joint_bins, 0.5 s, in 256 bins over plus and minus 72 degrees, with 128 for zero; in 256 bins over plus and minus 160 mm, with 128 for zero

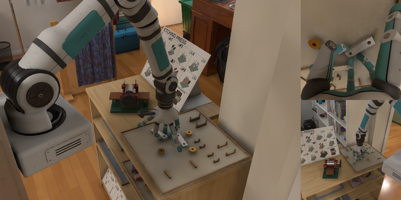R joints -1 51 109 1 20 -6, 536 7 25, 0 0 -100, 99 11 0, 31, tips 0 -24 145, 111 -36 131, 14 19 146, -13 18 146, -110 -36 132. Torso joints 742. Base. Camera -127 -704 842, 53 64 -55, 77 -64 -1

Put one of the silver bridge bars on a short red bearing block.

128 128 128 128 128 128 42 128 132 128 128 128 128 125 125 128 131 125 128 128 128 128 128 128 128 128
